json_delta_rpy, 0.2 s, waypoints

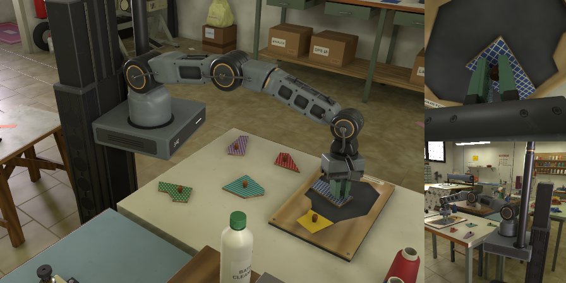R 703 -123 34, 7 -12 -99, -86 -52 0, 13. Base. Camera 723 -1049 677, -33 80 -50, 92 39 1

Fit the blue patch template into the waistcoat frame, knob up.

{"arm": {"position": {"x": 0.0, "y": 0.4, "z": -1.0}, "rotation": {"roll": 0.0, "pitch": 0.2, "yaw": 0.6}, "grip": 0.31}}
